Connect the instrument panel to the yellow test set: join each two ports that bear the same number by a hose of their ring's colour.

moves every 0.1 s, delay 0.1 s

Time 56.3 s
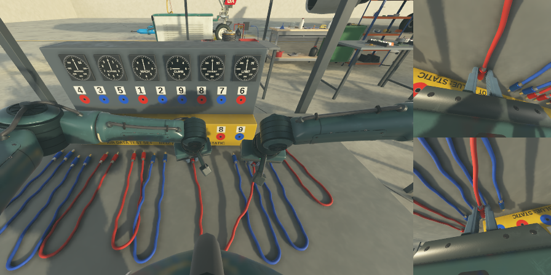C540 R539601335505591542401500511014e606529291 L486609349489590542403500474016e422544306 E500540

hold
hold
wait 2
L500486498
R498500502 L500470495e495482498
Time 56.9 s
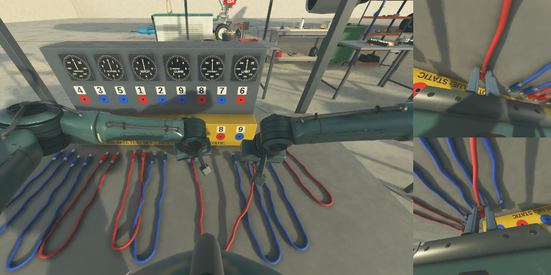C540 R539601335505591542401500511014e606529291 L486609349489590542403500474014e421543306 E500540

R490499507500499500500 L500455493e495475498
R479499514500498500500 L500450491e495472497
R469499521500497500500 L498447493500501500500e493471495
R464499524500496500500 L495448498500502500500
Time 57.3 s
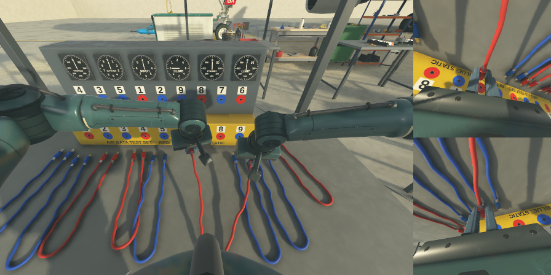C540 R533601339504591542400500509014e598529296 L486591345490590542403501474014e419532305 E500540

R463499525501495500500 L490451507500504500500
R465499523501495500500e467500516 L484455518500506500500
R470499519 L479463529500509500500
R477499515500498501500 L475469535500510500500
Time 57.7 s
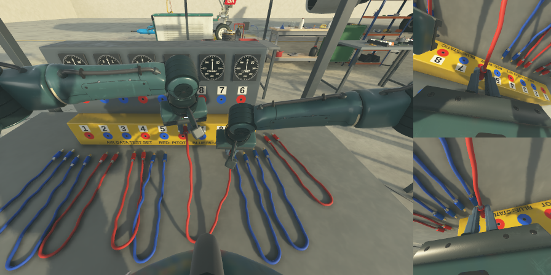C540 R518600349502591542400500503014e585530303 L481571350493590543402501481014e413524301 E500540

R488500508500498501500 L475474537500510500500
L476474537501510500500
L479479530501509501500
L484484523501507500500
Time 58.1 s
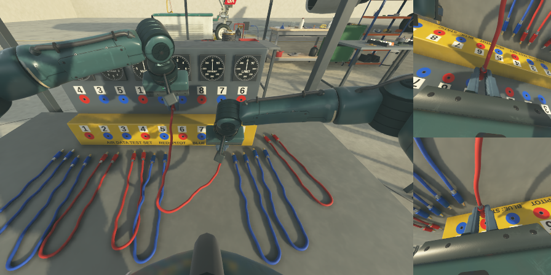C540 R514600352500591543400500501014e582531304 L470560364499590543400501495014e410523299 E500540

L491491513500504500500
hold
hold
hold
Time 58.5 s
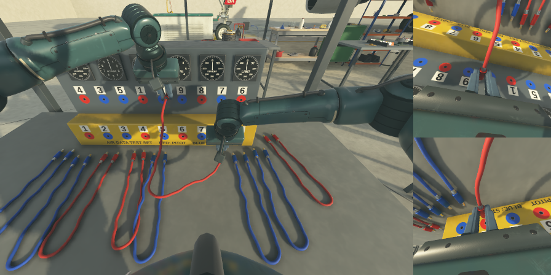C540 R514600352500590543400500501014e582531304 L467556369501590544400501500014e410523299 E500540

hold
hold
hold
R500500505500500499500
